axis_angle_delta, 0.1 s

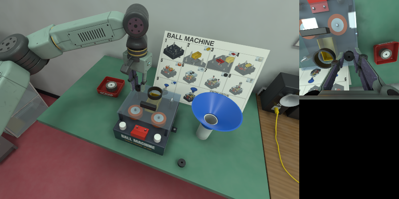R 569 -411 145, 0 0 -100, 54 84 0, 26. Base. Camera 131 -409 556, 66 -7 -75, -8 -100 3

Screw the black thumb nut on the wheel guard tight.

position: 0.1 0.0 0.1; rotation: 0.00 0.00 -1.00 29.0; gripper: 2.3
base: 0.0 0.0 0.0
